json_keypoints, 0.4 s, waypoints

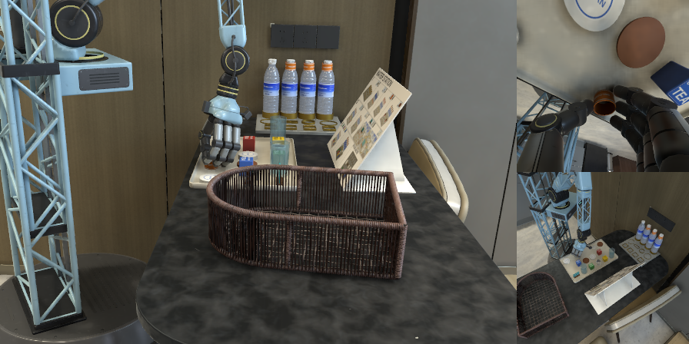R 342 -275 38, -29 -4 -96, 6 -100 2, 34, tips 0 -27 175, 30 26 177, 0 31 178, -30 25 178. Base. Camera -353 -1631 523, 50 80 -33, 85 -53 2
{"arm": {"points": [376.4, -270.2, 152.4, 340.1, -247.6, 37.0, 343.4, -301.5, 38.1], "thumb": [0.0, -26.8, 175.1], "index": [30.3, 25.5, 177.3], "middle": [0.0, 30.5, 178.5], "ring": [-30.3, 24.9, 177.5]}, "base": [0.0, 0.0, 0.000]}

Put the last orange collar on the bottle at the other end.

{"arm": {"points": [382.0, -264.6, 175.2, 346.0, -250.2, 60.0, 349.0, -288.9, 60.8], "thumb": [0.0, -19.2, 173.9], "index": [30.3, 22.5, 176.4], "middle": [0.0, 20.9, 176.4], "ring": [-30.3, 21.9, 176.7]}, "base": [-0.2, 0.0, 0.000]}
